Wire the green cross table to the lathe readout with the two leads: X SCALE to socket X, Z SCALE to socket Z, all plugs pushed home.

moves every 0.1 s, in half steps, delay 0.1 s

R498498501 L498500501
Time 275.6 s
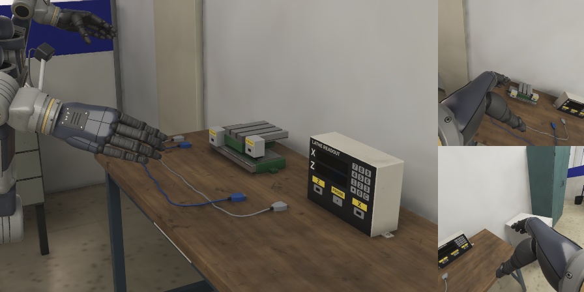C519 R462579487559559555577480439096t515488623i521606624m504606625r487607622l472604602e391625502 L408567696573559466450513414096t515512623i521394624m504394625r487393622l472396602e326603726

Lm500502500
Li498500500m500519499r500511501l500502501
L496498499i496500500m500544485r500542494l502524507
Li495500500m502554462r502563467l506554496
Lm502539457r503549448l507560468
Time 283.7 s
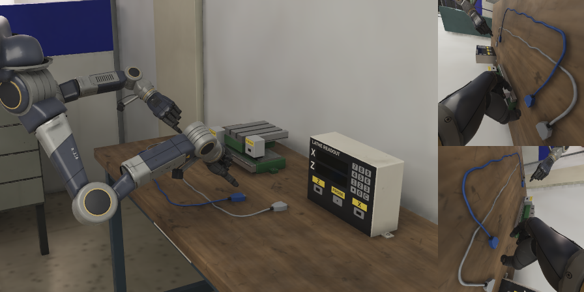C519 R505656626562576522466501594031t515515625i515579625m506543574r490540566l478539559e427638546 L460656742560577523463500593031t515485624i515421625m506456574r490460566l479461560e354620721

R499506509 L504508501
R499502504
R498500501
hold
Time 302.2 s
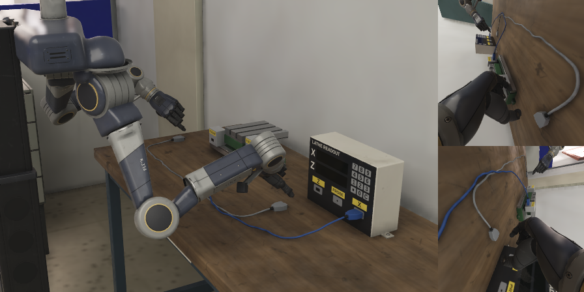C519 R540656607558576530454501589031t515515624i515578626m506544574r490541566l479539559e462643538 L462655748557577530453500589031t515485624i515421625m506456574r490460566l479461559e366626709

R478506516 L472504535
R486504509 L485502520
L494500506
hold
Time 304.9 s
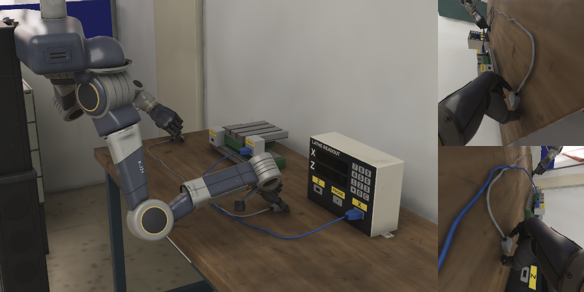C519 R539670615558575531453500588031t515515624i515578626m506544574r490541566l479539559e459645541 L459671762557577529454500589031t515485624i515421625m506456574r490460566l479461559e375624713

Rt500505500i500495500 Lt500495500
Rt500504500i500494500 Lt500496500i500504500
Rt499504500i499494500 Lt500496500i500504500
Rt499504500i499494500 Lt500496500i500504500
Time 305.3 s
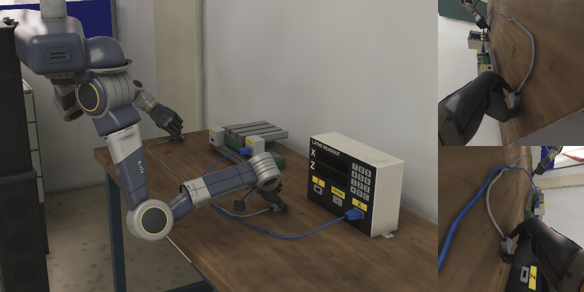C519 R538670615558575531453500588022t516520624i516572626m506544574r490541566l479539559e458645541 L459671762557577529454500589023t515480624i515427625m506457574r490460566l479461559e375624713

Rt500504500i500493500 Lt500496500i500504500
Rt500505500i500493500 Lt500496500i500504500
Rt501506499i501492498 Lt500496500i500504500
Rt502520495i503480493m500500498r500500498l500500498 Lt500499500i499500500
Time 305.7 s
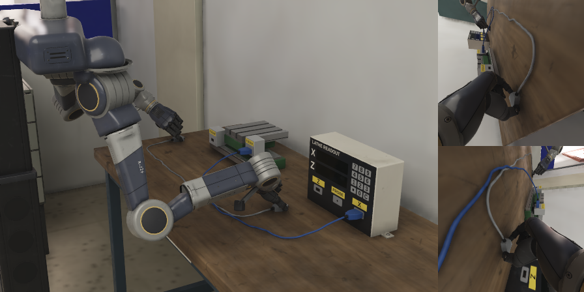C519 R538670615558575531453500588016t515523625i515566626m506544574r490541566l479539559e458645541 L459671762557577529454500589016t516475624i515431625m506457574r490460566l479461559e375624713

Rt503532488i506470486m500500497r500500497 Lt500488497i501512497m500500499r500500499l500500499
Rt504536486i507467484m500500497r500500497l501500497 Lt502475492i504525492m500500497r500500497l500500497
R499498498t504537485i507466484m500500497r500500497 L499496498t503466487i506533486
R499492498m500500497r500500497l501501498 L499484496m500500497r500500497l501499497
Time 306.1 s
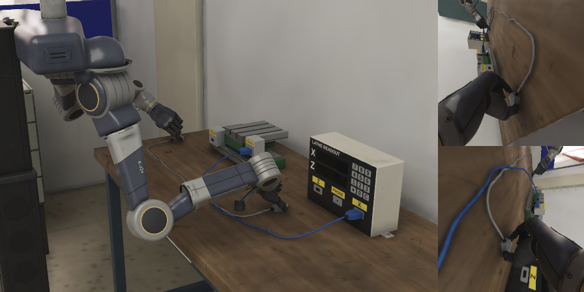C519 R538670615558575531453500588014t515525624i515564625m506544571r490541563l479539557e458645541 L459671762557577529454500589013t515473624i515433625m506457572r490460565l479461558e375624713

R499484498m500500497r500500497l500500498 L502466493502500499500t503466486i505533485m500500497r500500497e489490506
R501472497m500500497r500500497l500500498 L511440475m500500497l501499498
R504462499497498499500 L518422454502502499500t504467486m500500497r500500497l500500498
R506458500t503535486m500500497r500501497l500501498 L528436427
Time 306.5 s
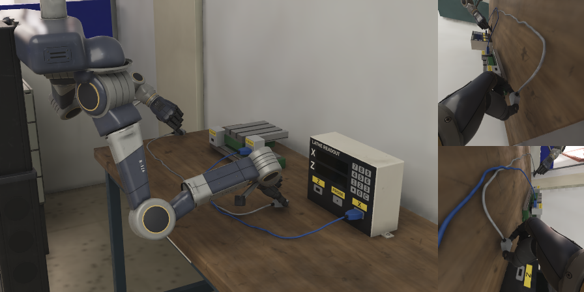C519 R539666615558575531452500588014t515525624i515564626m507544567r490541559l479540554e460644541 L461661759557576530454500589012t514472624i518433625m506456568r490460561l479460555e372623713

R510458499 L538458411501502502500i503534485m500500497r500499497l500500498e489514487
R517460501500500500500m500500497l500501498 L542474404501502502500e495514485
R522462503 L543482401t506467487m500500497r500499498l500499498e501518483
R527466504497498499500m500501498r500501499l500501499 L543486401500502500500e508518485
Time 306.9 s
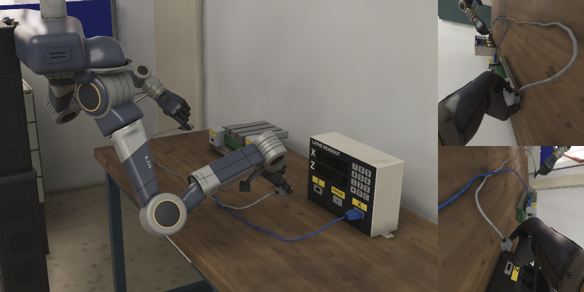C519 R542657615558575531452502588014t515525624i515564626m507544564r490541557l478541552e466641539 L470653740557577530455498590012t514472624i517433625m506456565r490459558l479460552e369626710

R527470504 L542486404e511516490
R524476503 L536488418502502499500m500499499r500499499l500499499
R522484501 L527490436
R515488501 L515494457
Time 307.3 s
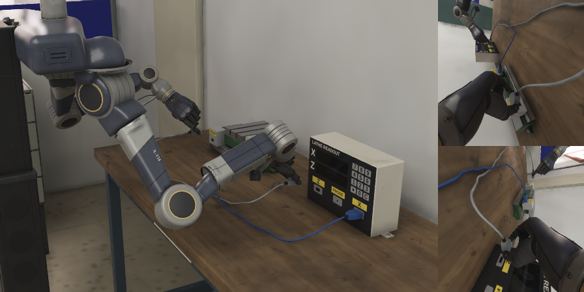C519 R548651616558575530451503587014t515525624i515564626m507545563r490542556l478542551e474636538 L478650721557577530456497590013t515472624i517433625m506456563r490458556l478458551e371629707

R509494501 L508496474
L503496489
hold
R497498499 Lt506467486r499499500
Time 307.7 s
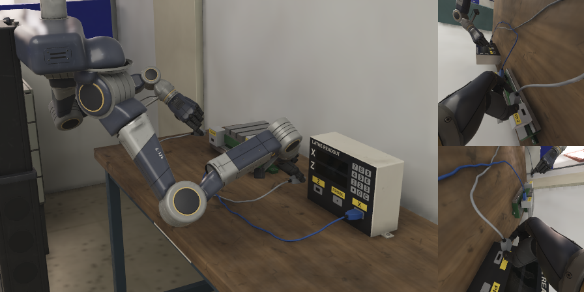C519 R550650617558575530451503587014t515525624i515564626m507545563r490542556l478542551e477634539 L480650716557577530456497590013t515472624i517433625m506455563r490458556l478458551e372630706

hold
hold
hold
hold
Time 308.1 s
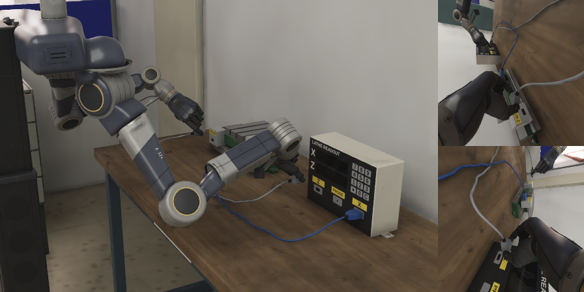C519 R550650617558575530451503587014t515525624i515564626m507545563r490542556l478542551e477634539 L480650716557577530456497590013t517473624i517433625m506455563r489457556l478458551e372630706

L498500501
hold
hold
hold
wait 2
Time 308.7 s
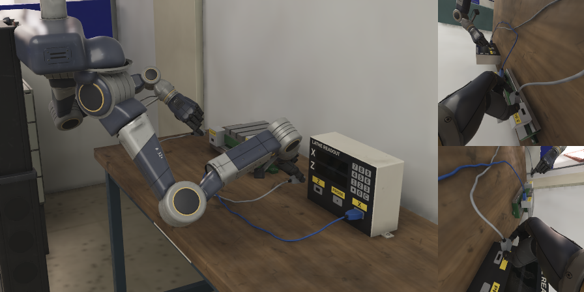C519 R550650617558575530451503587014t515525624i515564626m507545563r490542556l478542551e477634539 L480650717557577530457497590013t517473624i517433625m506455563r489457556l478458551e372630706

R501504497 L498506501
R504514494 L497514505
R510528492499498503500 L496528512500502500500
R515536493 L496538518
R520534497 L503536520499502498500
